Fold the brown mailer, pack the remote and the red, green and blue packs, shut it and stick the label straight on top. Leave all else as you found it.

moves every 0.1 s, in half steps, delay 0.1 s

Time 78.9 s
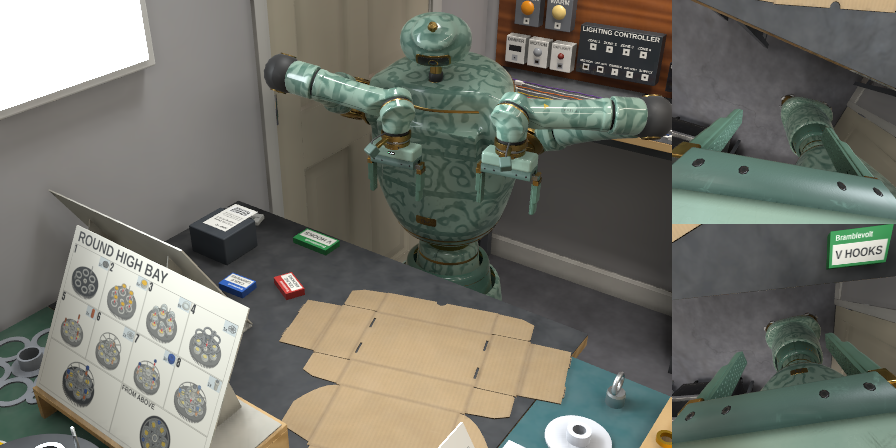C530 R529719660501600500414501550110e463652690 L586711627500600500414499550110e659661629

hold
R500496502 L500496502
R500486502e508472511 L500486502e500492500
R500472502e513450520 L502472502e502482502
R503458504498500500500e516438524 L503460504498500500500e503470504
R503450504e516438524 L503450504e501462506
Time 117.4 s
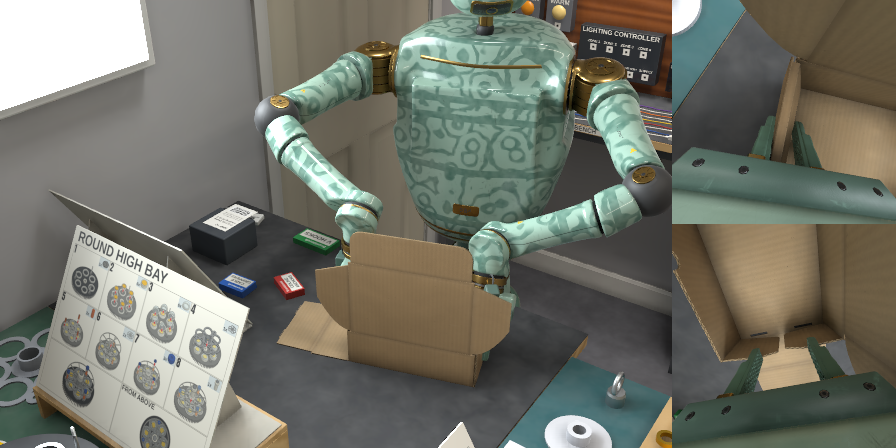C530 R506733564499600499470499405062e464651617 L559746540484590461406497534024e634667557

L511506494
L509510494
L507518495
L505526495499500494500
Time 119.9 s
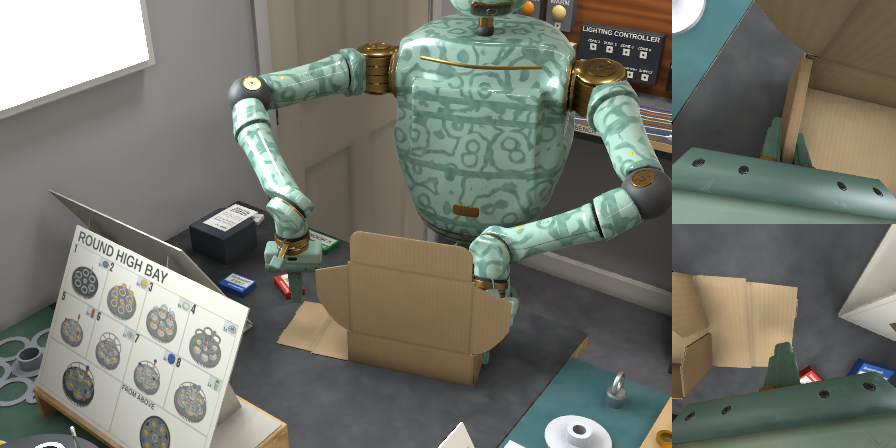C530 R471736578500600500400500510000e448647637 L561748540487591460406501533009e634668557

R467512509500534500500
R488508502
hold
hold
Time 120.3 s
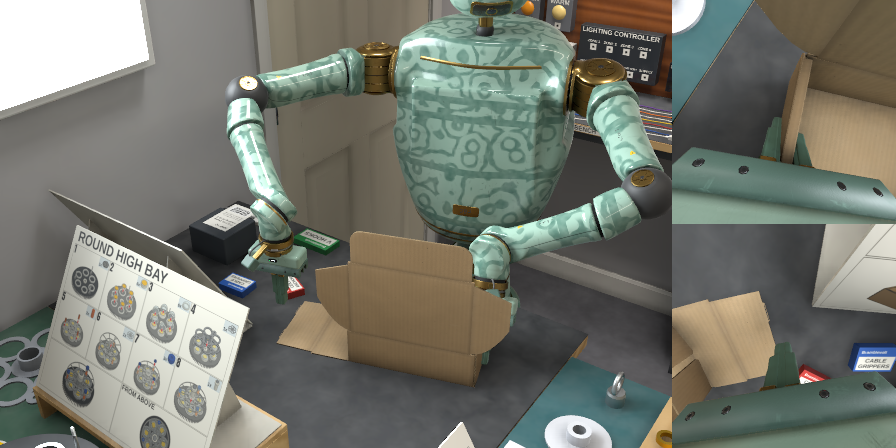C530 R464739580500600500406501534000e447648641 L561748540487591460406501533009e634668557

hold
hold
hold
R499502496
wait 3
R499540496e509516482
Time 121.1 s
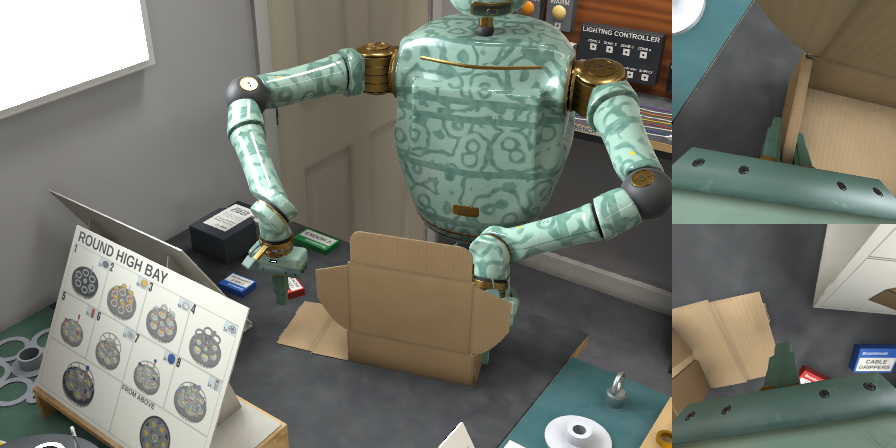C530 R465739580500600500406500534000e447648640 L561748540487591460406501533009e634668557

R501572494
R503566493
R505536495
R509514494
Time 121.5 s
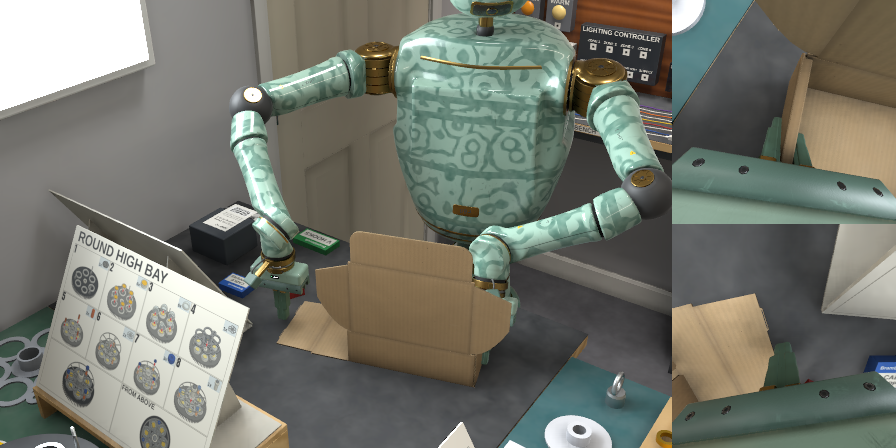C530 R465749579500600500406500534000e449653637 L561748540487591460406501533009e634668557

R511504494
R511490494
R507476495
R511462494
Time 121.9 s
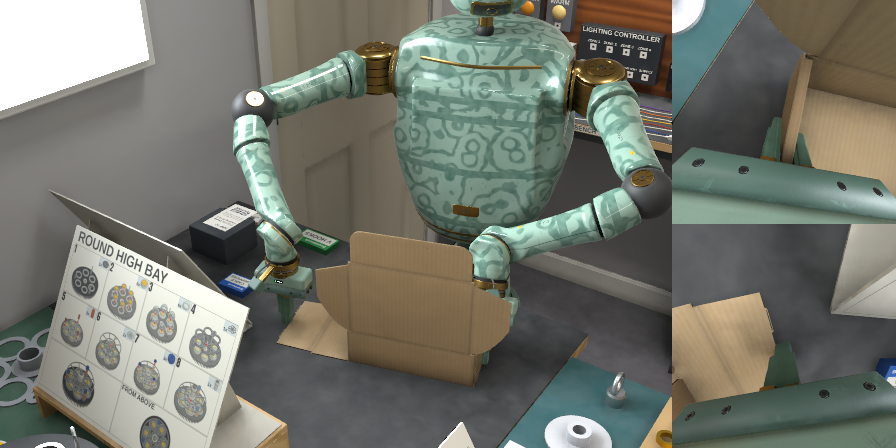C530 R467750578500600500406500534000e450653636 L561748540487591460406501533009e634668557

R517454491
R528452487
R532458485
R505494495
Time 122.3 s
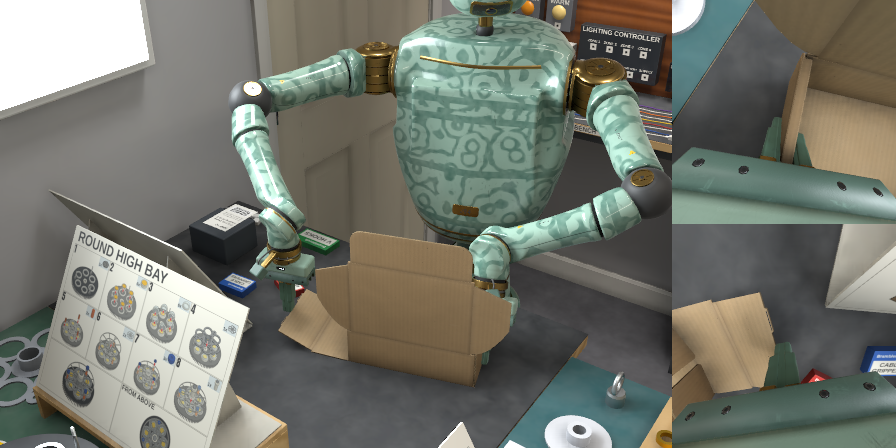C530 R469741578499600500406499534000e449648636 L561748540487591460406501533009e634668557

R473534506
R463562510497500492500
R475562508496500485500
R498536500492500477500
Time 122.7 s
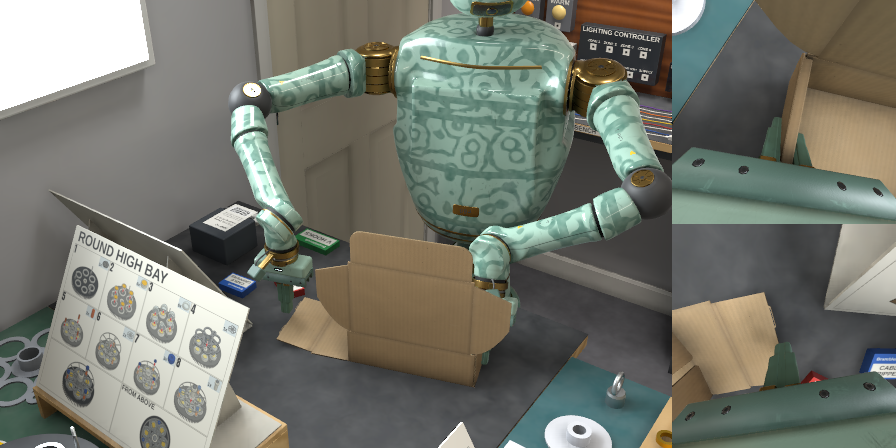C530 R466745578501600499406502534000e449651638 L561748540487591460406501533009e634668557

R515504494489500471500
R523472490486500464500
R525454490485500454500
R536436486482500450500
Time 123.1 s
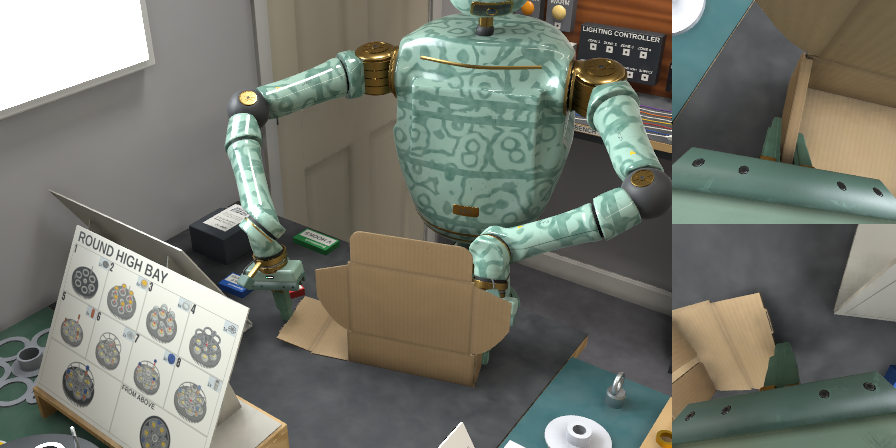C530 R467747578521598493408522533000e446656644 L561748540487591460406501533009e634668557

R548426482482500452500e487498534
R559422476489500467500
R564426472494502487520
R562440468486508502500
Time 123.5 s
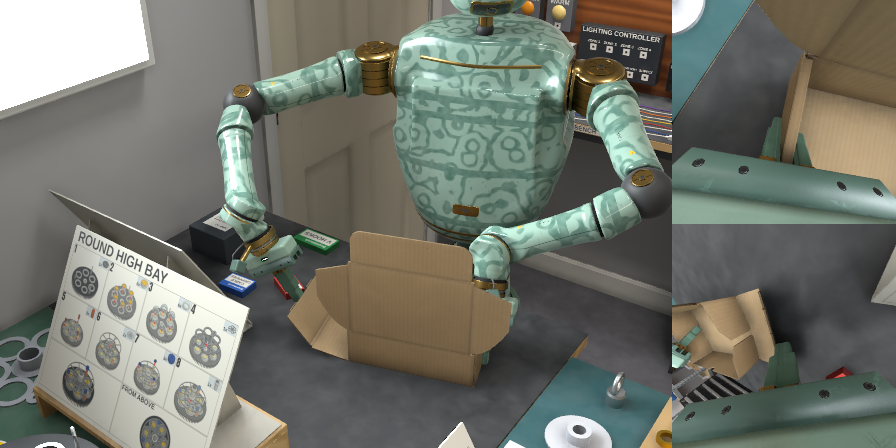C530 R476732575549586483419552529000e443655651 L561748540487591460406501533009e634668557

R551458466475516508535
R547474464469520511500
R545484465467522511520
R549494464467522511500
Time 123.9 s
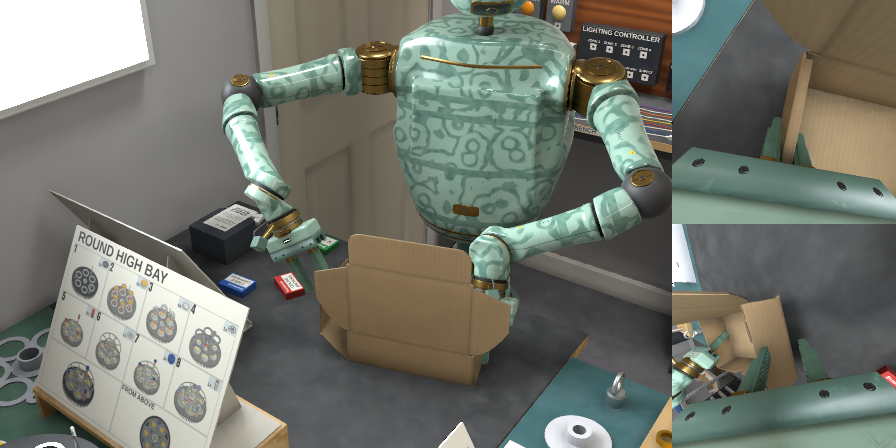C530 R487722569542584466420552529040e442651652 L561748540487591460406501533009e634668557

R551504466469520511506
R556512469481512507500
R556522473492504501500
R559542474
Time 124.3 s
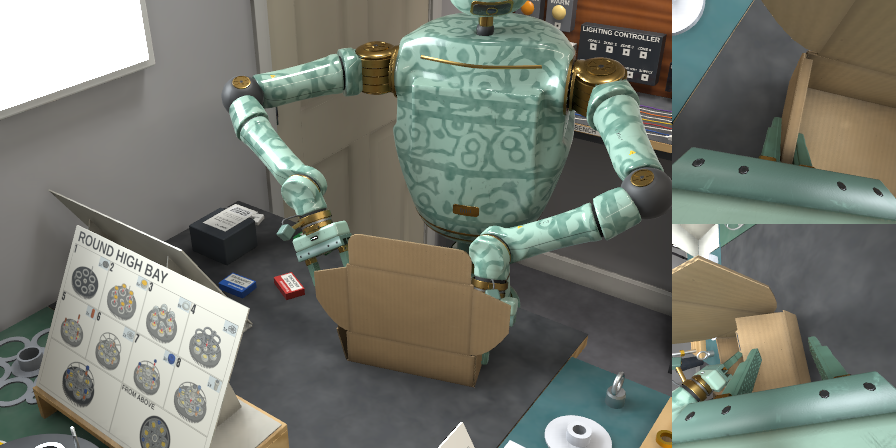C530 R498722562531577445420553528066e444652649 L561748540487591460406501533009e634668557

R559554476501500504500
R542546485506500515500
R521528493511500529500
R507518495514500536500
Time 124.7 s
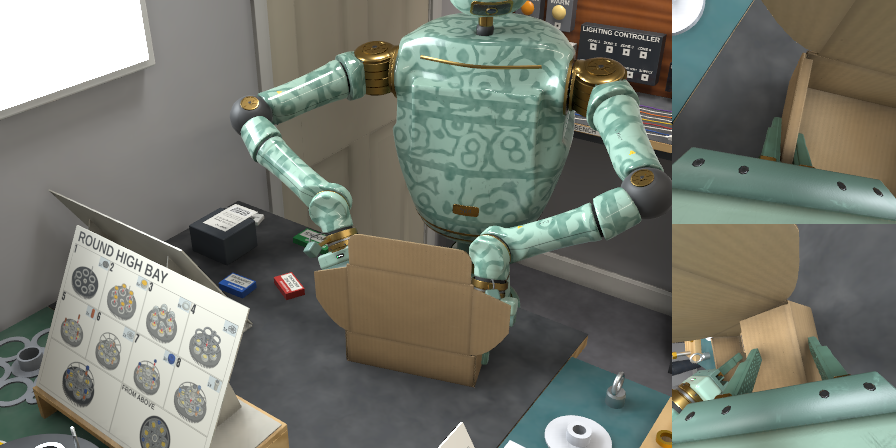C530 R509730558529579445418550529066e449659639 L561748540487591460406501533009e634668557

R501518496514500538500
R499520496514500538500
R499520496514500538496
R496524499514500538500
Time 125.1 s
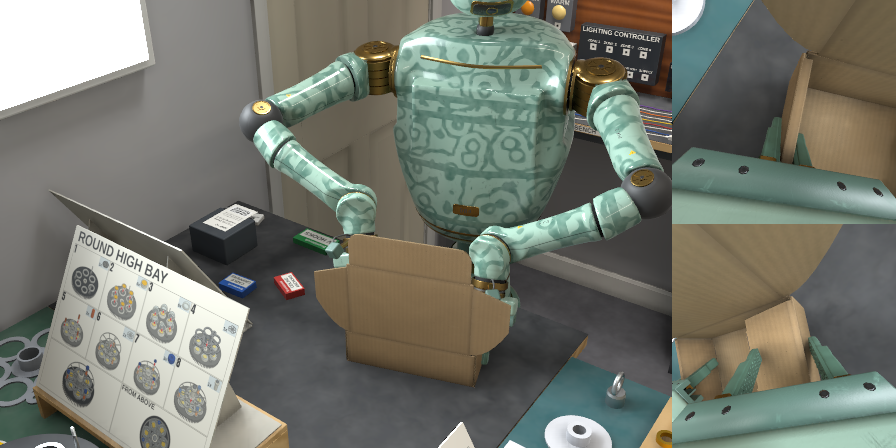C530 R510733558510587452410528532066e456657628 L561748540487591460406501533009e634668557

R490528500514500536485e546492448
R482532503510500525500
R481538505504500510483
R477538508
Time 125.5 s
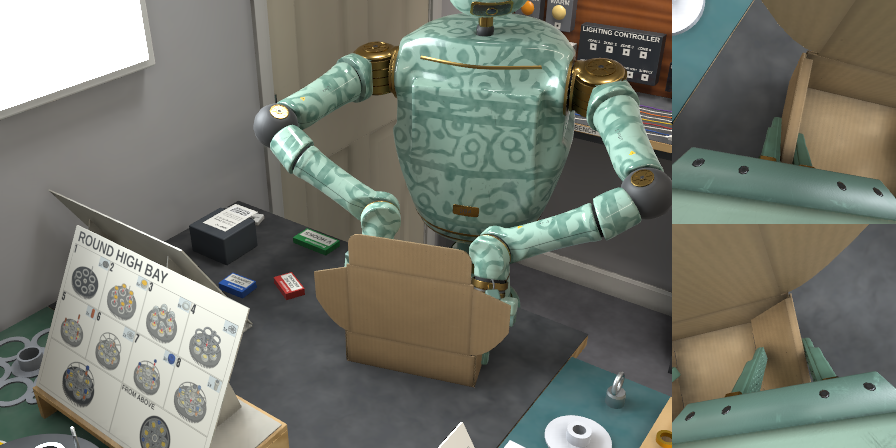C530 R509739558486591460406501533050e464656619 L561748540487591460406501533009e634668557

R483542505502500498494
R486534502502500500500
R490528502502500500476
R488522502
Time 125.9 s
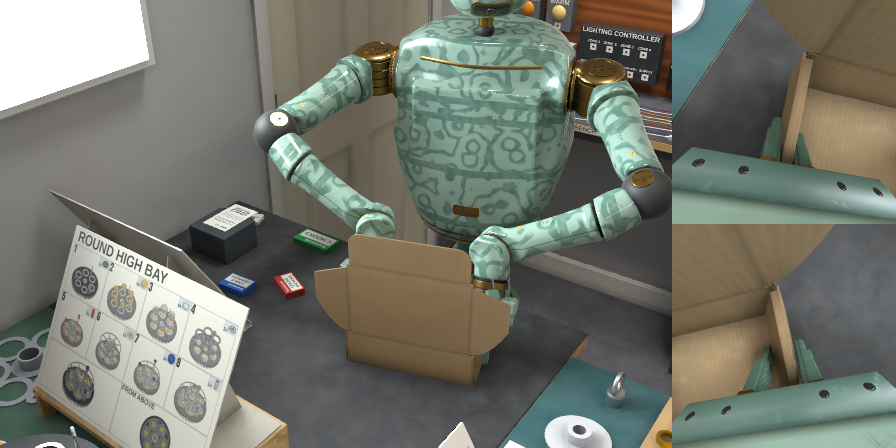C530 R507745559487591460406501533031e463660620 L561748540486591460406500533009e634668557

R486522504503500504500
R485518504
R485514504
R485512504
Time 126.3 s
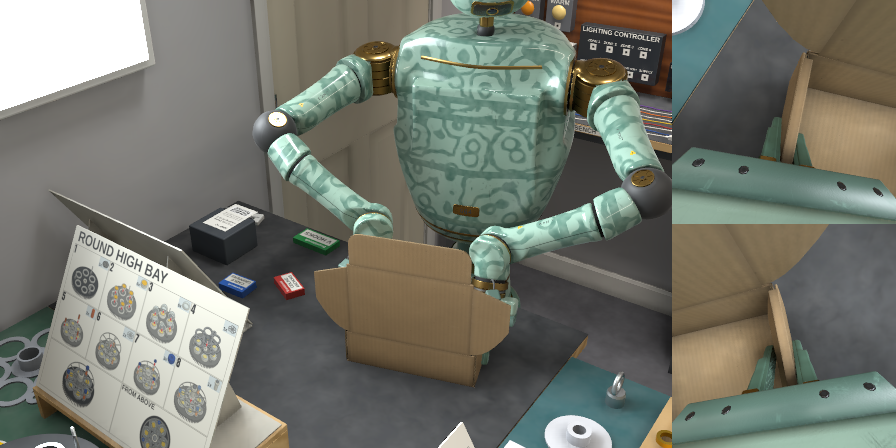C530 R506745559488590459406503533024e462661621 L561748540486591461406500533009e634668557

hold
R486518504
R488524504
R488534504
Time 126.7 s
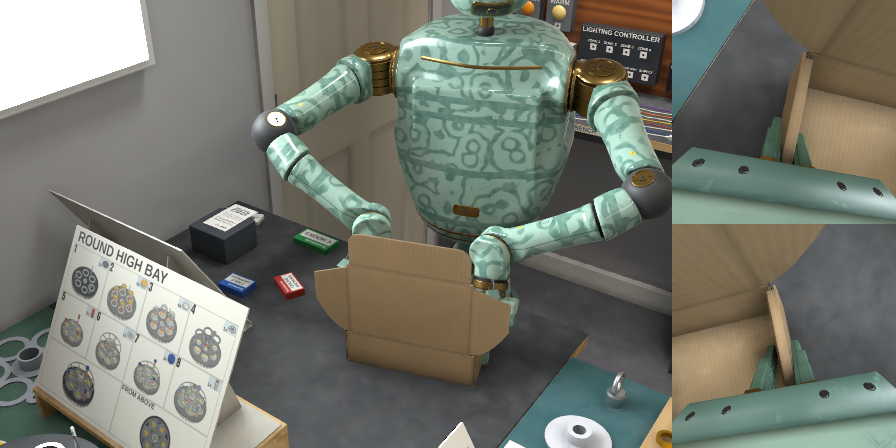C530 R506745559489590458406503533020e462661622 L561748540486591461406500533009e634668557

R488542504
R486544504
hold
hold
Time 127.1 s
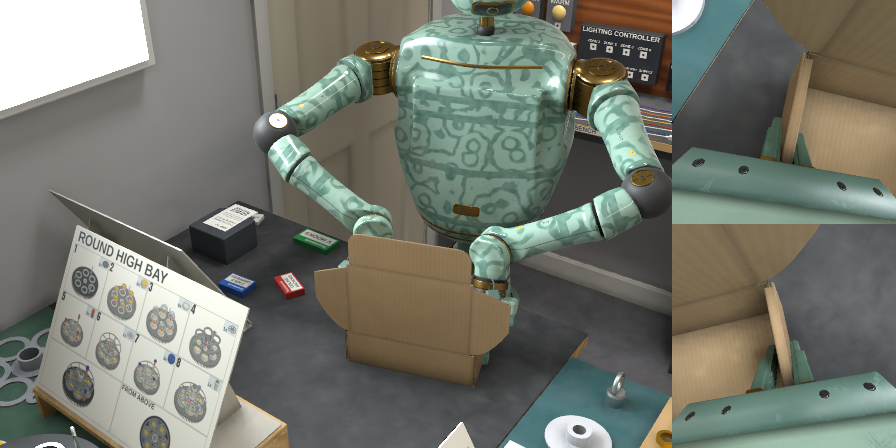C530 R505746559487590458406502533016e462662622 L561748540486591461406500533009e633668557

hold
hold
L498510498500500500517
L498494498
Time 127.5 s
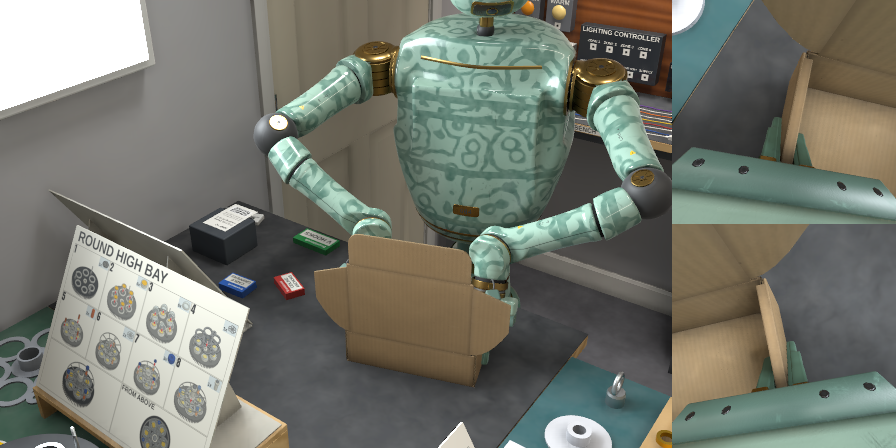C530 R505748560486590460406500533009e462662621 L561748540487591461406501533009e634668557

L498458498e505470493
R498518498 L497418496e510446488
R498510498 L499396496e512432488
R496502501500502500500 L501398494498502500518
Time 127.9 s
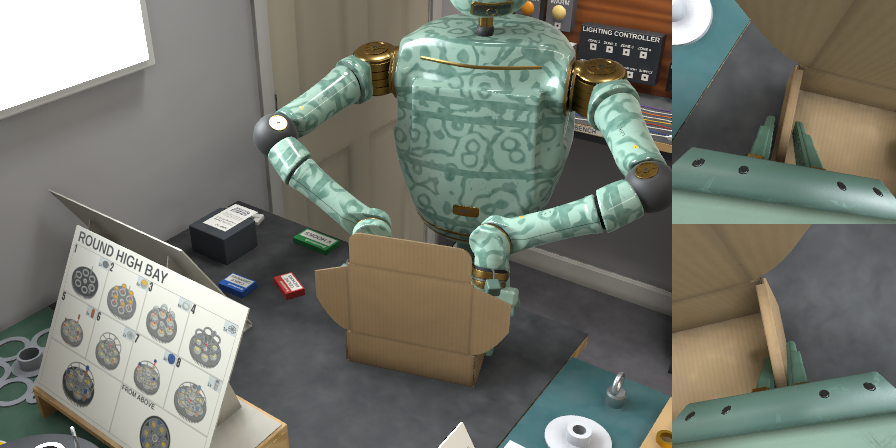C530 R505748560486591460406500533009e463662621 L561740540486591461406500533026e635662556

R490498516500510500500 L511418482497518505500
R485498533500520502500 L524440472497536509500
R487498543500526502500 L535454466496546511500
R487500545500526502500e491498509 L537460464496550511500
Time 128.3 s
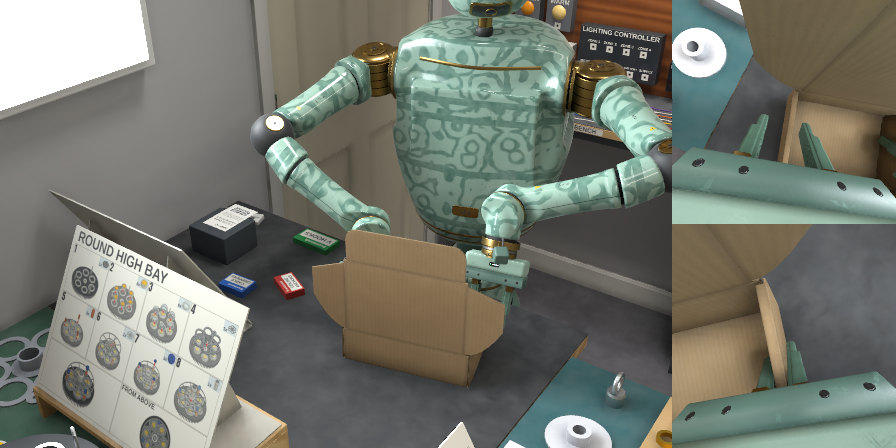C530 R503748563484591461408501539009e461662623 L563723537479590461411498545044e644653555

R485500545500524502500e491496509 L536462462496550511500
R483500545500524502500 L536462462494550511500
R485500545500526500500 L537462464494550513500
R487500545500526500500 L537462464494552513500
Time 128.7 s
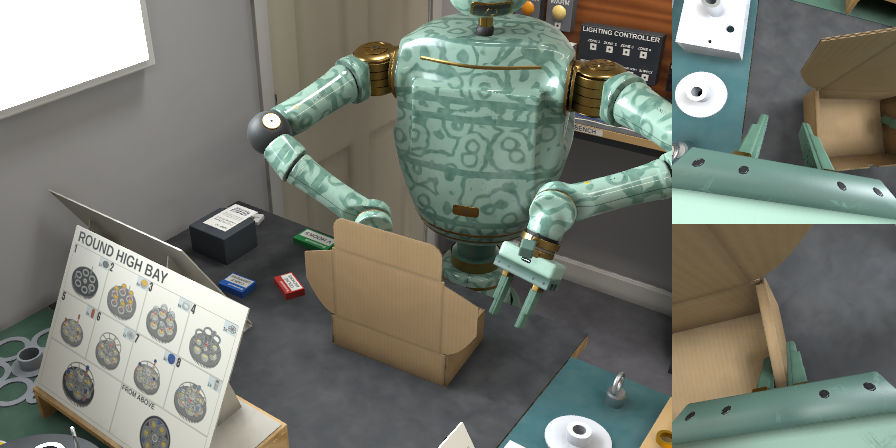C530 R500747572477591465417500555009e459662625 L570714529459586469432494573044e662650561

R487500545500524502500 L534462460494552511500
R487502543500522502517 L529460455494550511500
R490502528500514502500 L522458448494550511500
R496496511 L517456441496552511500
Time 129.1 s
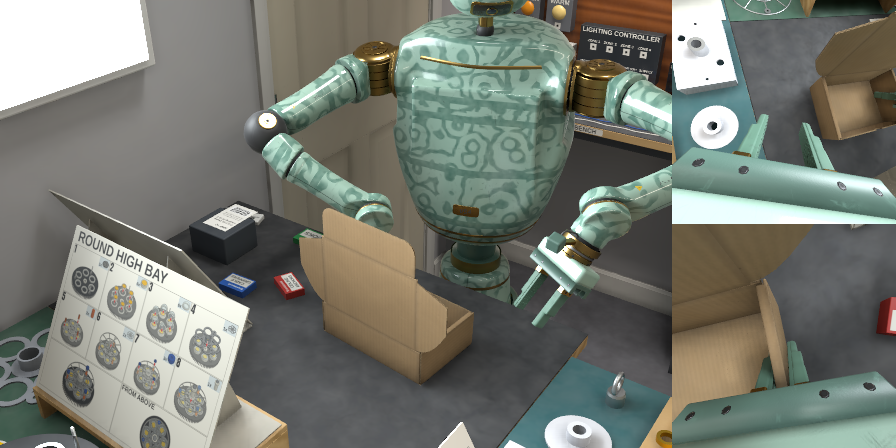C530 R497747581471591469428500569025e457663628 L577706520443581484463493593044e670649565

R500460502 L512454435496552511500
R500422500 L510454436494552513500
R497408505500502498500e485438506 L508454438494548513500
R493414509502506498500 L509458440494544511500
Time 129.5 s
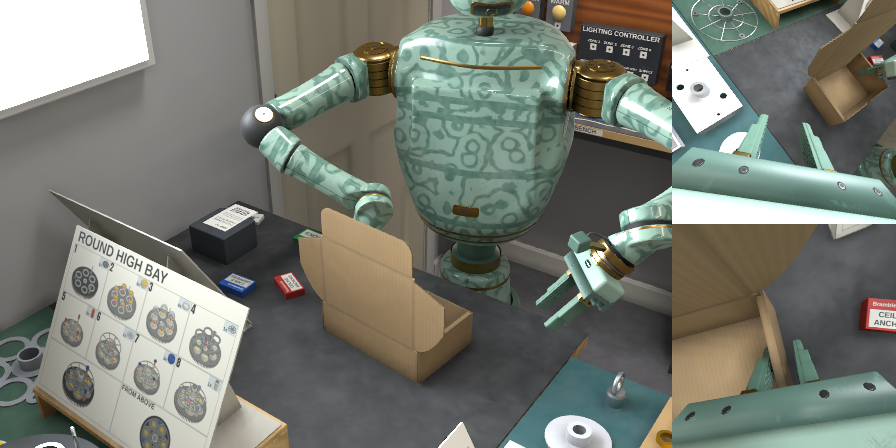C530 R497740583470590470429500571026e455658629 L581697507434575504500495600044e663651561

R481430523503512495500 L506470459495530507500e419504474
R466446540503518491500 L501488484498514502500
R451466560502526489500
R439482574504532485500
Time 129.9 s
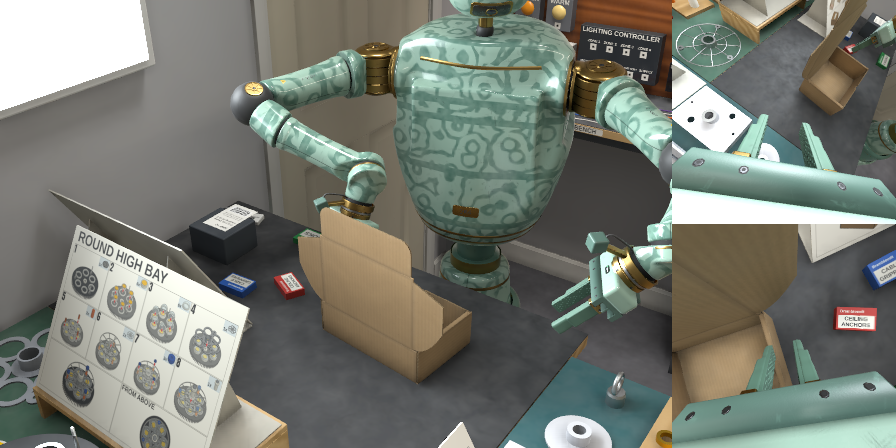C530 R493725587471592473435502576026e450648636 L582691499432571518523498597044e648652556

R430494584506536485500
R429500586505538483500
R433502575505538483500
R439500560505540483540
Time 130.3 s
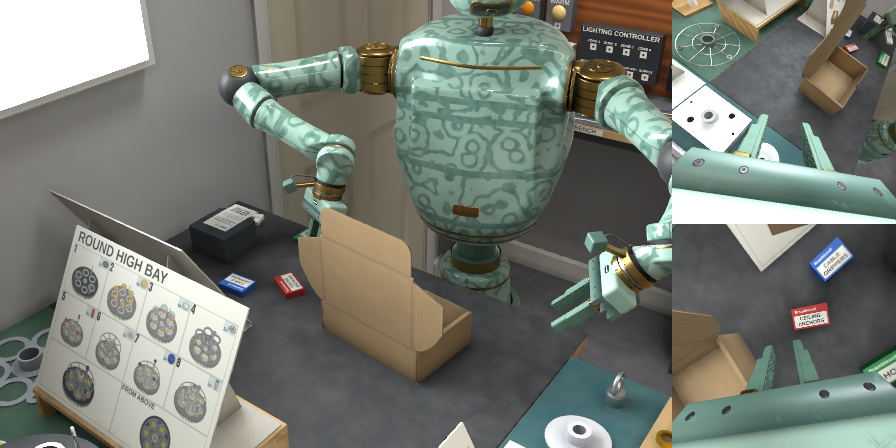C530 R479723603476595482456505590026e441646659 L582691499432571517522498597044e648652556

R447500537505542483540
R456502513507542483540
R462504492507544481517
R468504477505544481500
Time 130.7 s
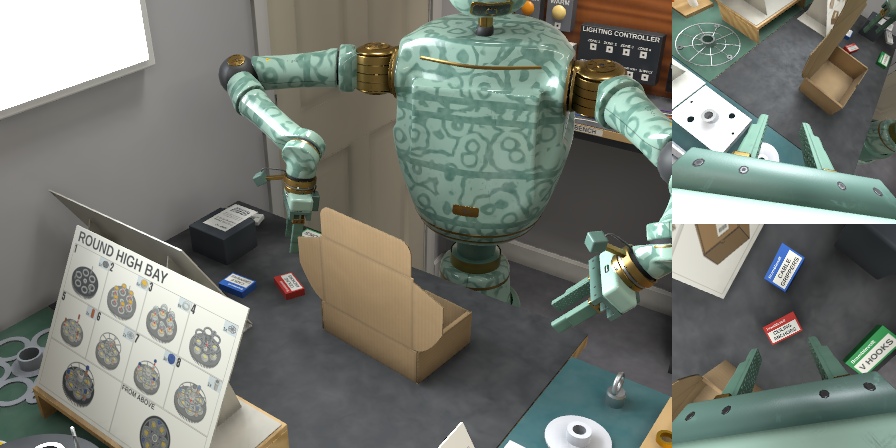C530 R467723611485598492484506599070e439647675 L582690499432571517522498597044e648652556

R471502468505544481500
R472502466505544481500
R480502475504532487500
R492500489501514494500
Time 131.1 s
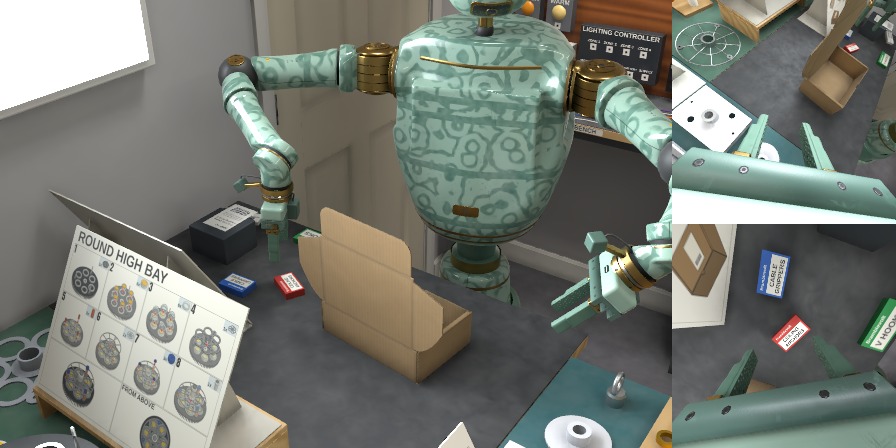C530 R461724605498600499517501599079e439646671 L582691499432572517522498597044e648652556

hold
hold
R500500502
hold
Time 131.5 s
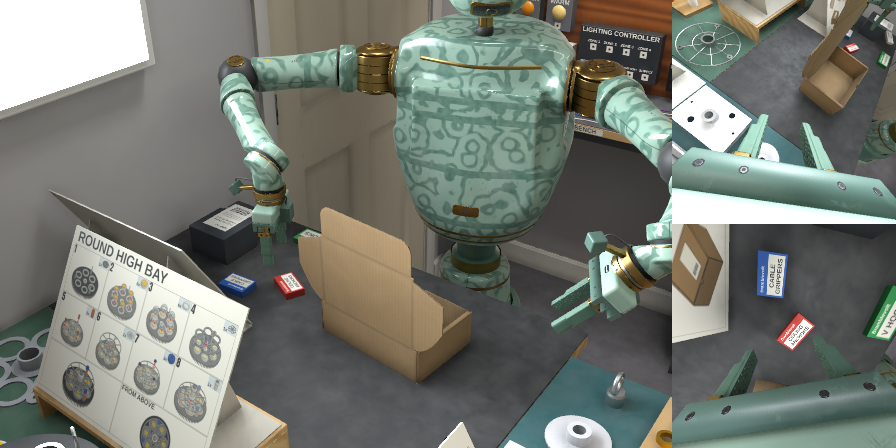C530 R460724604501600500523500597079e439646670 L582691499432571517522498597044e648652556

hold
R501500504 L500500500
hold
R501500504
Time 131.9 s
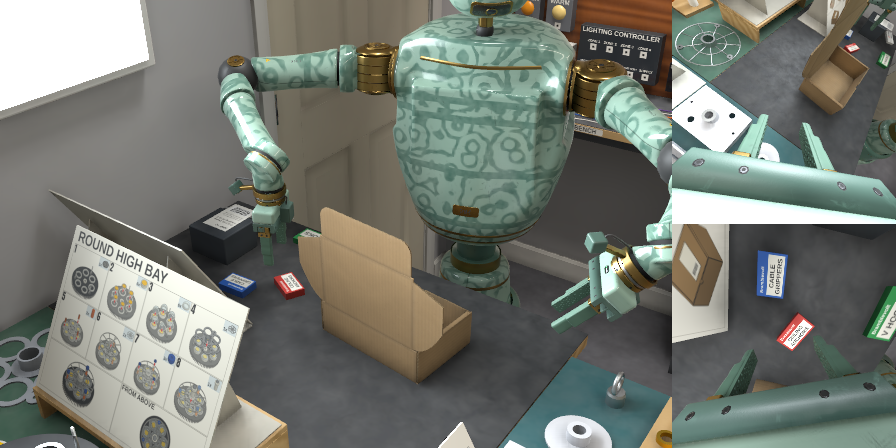C530 R460724604500600500523500597079e439646671 L582691499432571517522498597044e647652556

L500500502
hold
B500501498
B497505489
B492511474
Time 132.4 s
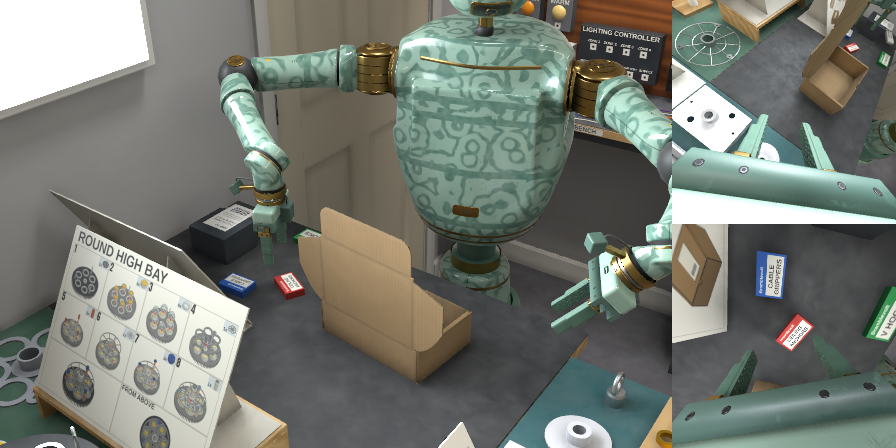C530 R460724605500600500523500597079e439646671 L582691499432572517522498597044e647652556

B488517458
R503496504 B485523444
B482528435
B481530429
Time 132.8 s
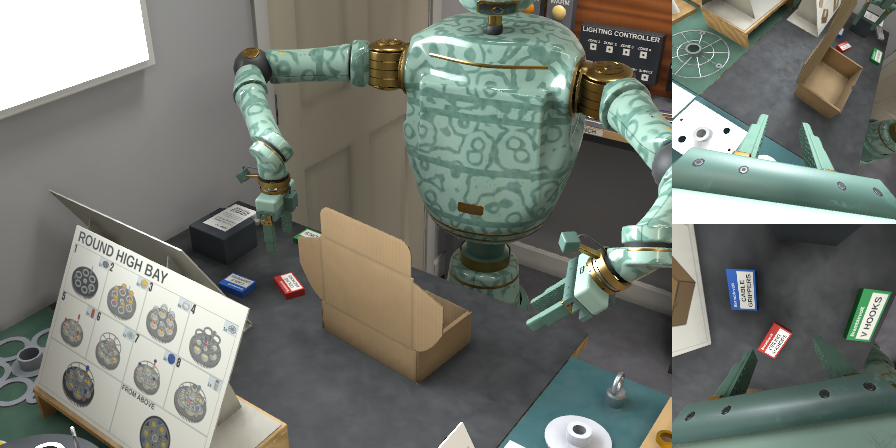C530 R461724617500600500531500595079e448646688 L573691500434571523531498595044e643652551

B481530428
B482529431
B483526439
B486520451
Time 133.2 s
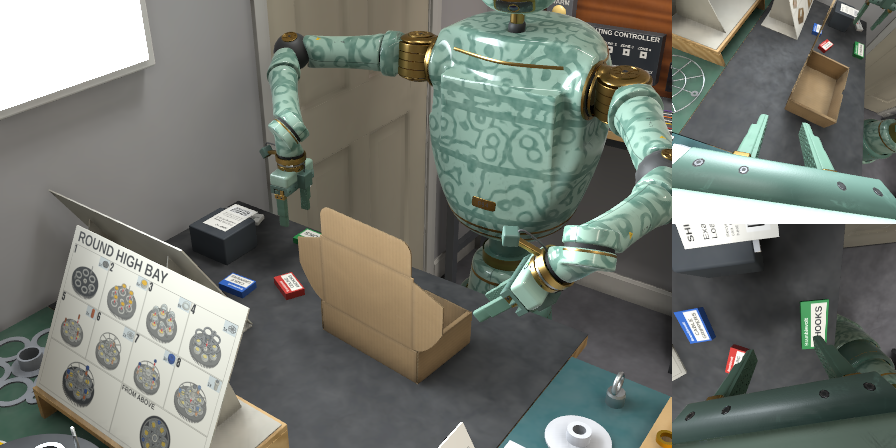C530 R469724647500600499552500586079e470646716 L552691508441572537551498586044e633652542

B490514467
B495507483
hold
hold
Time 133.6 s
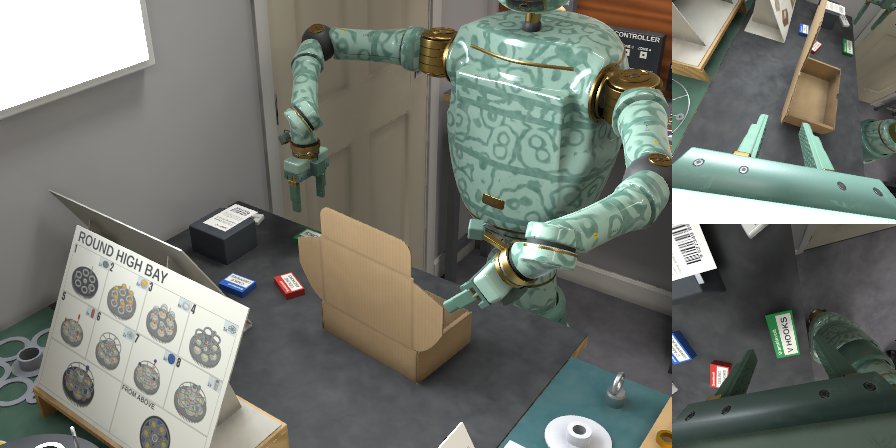C530 R476724660500600499561500580079e483646729 L544691513445571543560498580044e627652539

hold
hold
hold
hold
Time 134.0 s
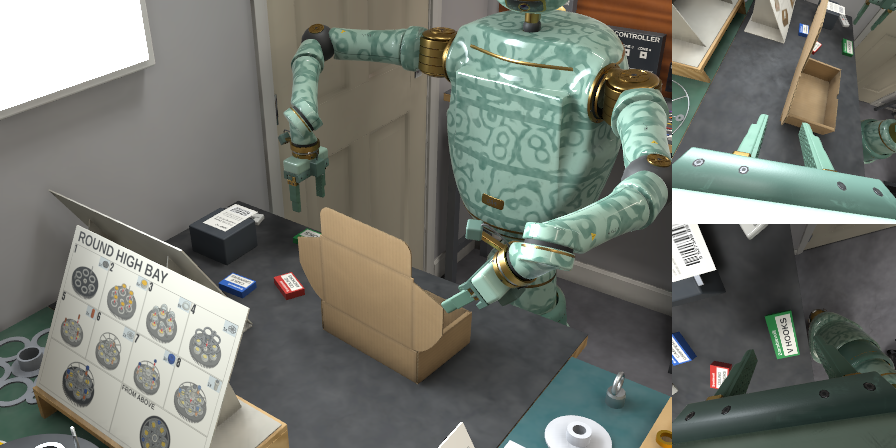C530 R475724660500600500561500580079e483646729 L543691513445572543560498580044e627652539

hold
hold
R507536493
R514572486
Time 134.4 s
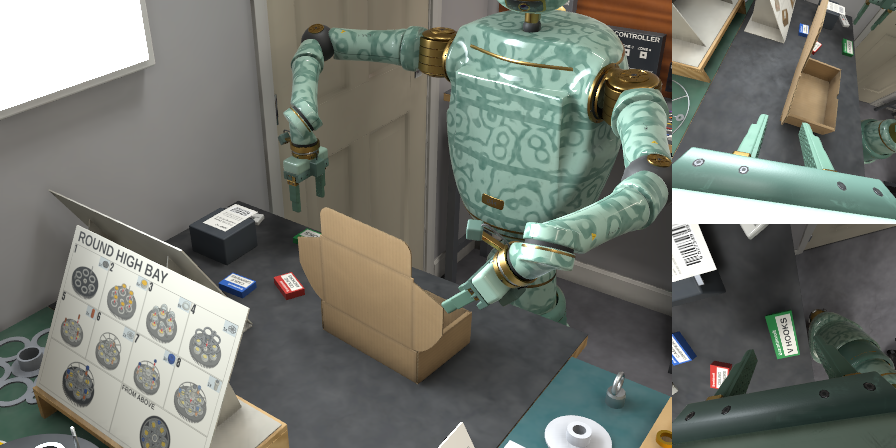C530 R475724660500600500560500580079e483646729 L543691513445572543560498580044e627652539

R517590481500502500500
R518588483
R513576490
R506560497500500502500
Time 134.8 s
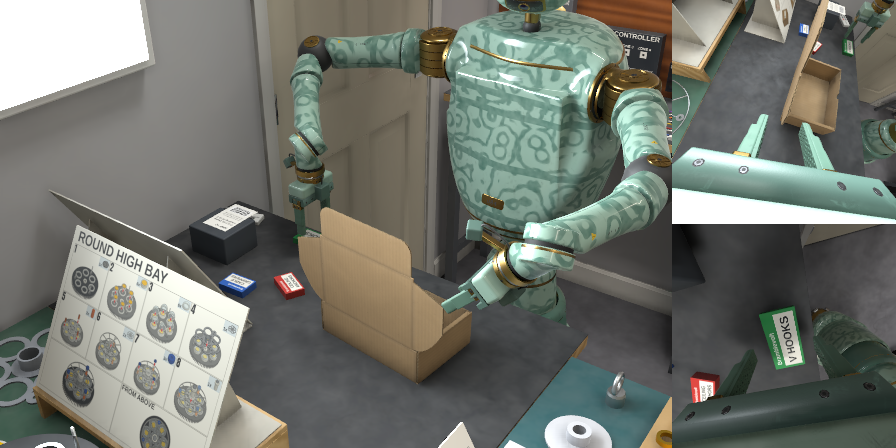C530 R478740656501600500561500579079e481652721 L543691513445572543560498580044e627652539

R502538502
R500520502
R500506500
hold
